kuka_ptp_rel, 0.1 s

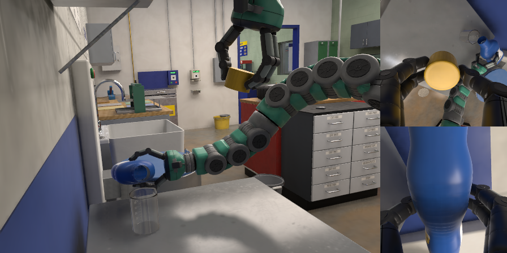R joints -9 18 30 21 111 16 -154, 910 -326 103, 98 21 -4, 9 -24 97, 56, tips 0 -38 145, 12 36 147, -12 33 146. L joints -14 10 -5 9 10 32 165, 643 -51 371, 28 -12 -95, 74 -60 30, 39, tips 0 28 145, 12 -29 146, -12 -29 146. Camera 737 493 384, 0 -98 -18, -100 0 -5

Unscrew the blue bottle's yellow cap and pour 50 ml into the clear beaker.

R: GRIP(41.0)
L: GRIP(24.6)
